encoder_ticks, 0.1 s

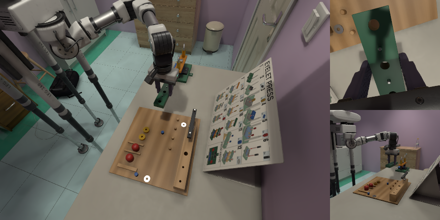R joints -49 101 86 108 78 90 36, 710 -53 147, 0 -1 -100, -100 10 0, 44. Torso joints 609. Base. Camera 851 -489 639, -19 56 -81, 97 26 -5
1491,3201,3027,3280,2934,3069,2457,44,609,0,0,2048

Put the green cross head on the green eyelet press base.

1408,3212,2996,3270,2916,3098,2539,32,610,0,0,2048
